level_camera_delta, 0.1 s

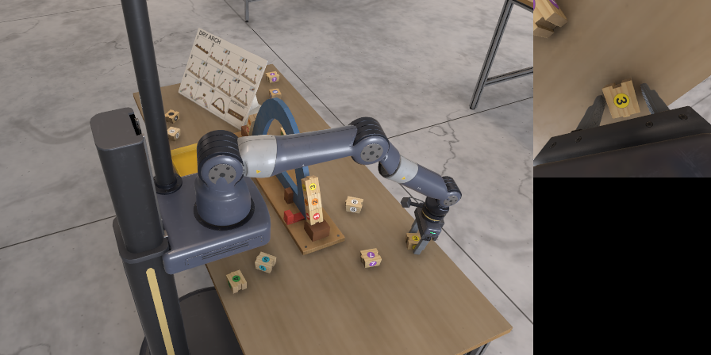R 478 1153 989, -18 98 1, 4 0 100, 66. Base. Camera 1170, 0 67 74, 100 -1 0

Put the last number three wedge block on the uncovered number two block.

R500500500500500500500 B500500500
